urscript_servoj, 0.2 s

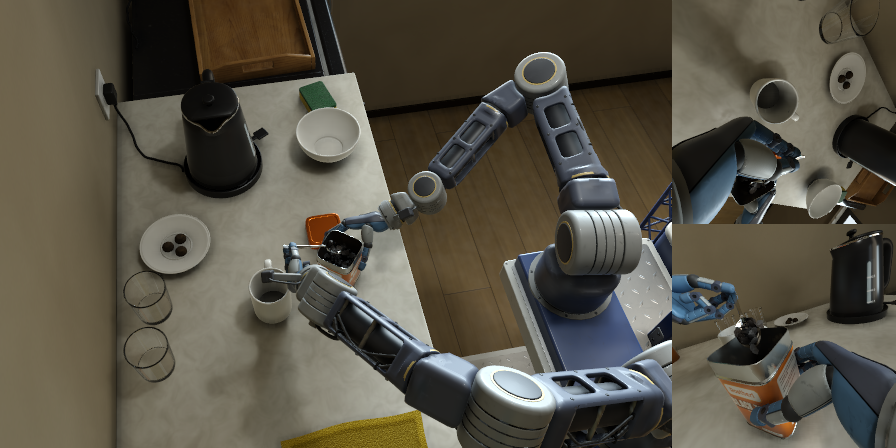R joints 99 83 67 134 -7 -20 -13, 627 -282 53, 53 71 -46, 80 -60 -1, 71, tips 13 -1 105, 18 84 106, 4 81 105, -10 79 102. L joints 13 59 62 88 -21 26 123, 734 -248 167, 4 -99 -12, -16 -13 98, 0, tips 10 -33 105, 20 -40 105, 6 -45 106, -8 -36 47. Torso joints 577. Camera 769 359 1178, -11 -54 -84, -98 18 1
servoj([1.7342, 1.4456, 1.1702, 2.3331, -0.1205, -0.3565, -0.2246]) # right
rq_move(32) # right
set_thumb([0.013, -0.001, 0.105]) # right
set_index([0.018, 0.084, 0.106]) # right
set_middle([0.004, 0.081, 0.105]) # right
set_ring([-0.010, 0.079, 0.102]) # right
servoj([0.2214, 1.0217, 1.0803, 1.5353, -0.3735, 0.4575, 2.1401]) # left
rq_move(255) # left
set_thumb([0.010, -0.033, 0.105]) # left
set_index([0.020, -0.040, 0.105]) # left
set_middle([0.006, -0.045, 0.106]) # left
set_ring([-0.008, -0.036, 0.047]) # left
set_torso([0.577])

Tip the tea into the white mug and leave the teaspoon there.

servoj([1.7334, 1.4446, 1.1701, 2.3331, -0.1197, -0.3570, -0.2243]) # right
rq_move(80) # right
set_thumb([0.013, 0.018, 0.105]) # right
set_index([0.018, 0.077, 0.107]) # right
set_middle([0.004, 0.076, 0.105]) # right
set_ring([-0.010, 0.077, 0.102]) # right
servoj([0.2220, 1.0070, 1.0889, 1.5230, -0.3612, 0.4772, 2.1396]) # left
set_thumb([0.015, -0.049, 0.097]) # left
set_index([0.017, -0.033, 0.102]) # left
set_middle([0.005, -0.036, 0.101]) # left
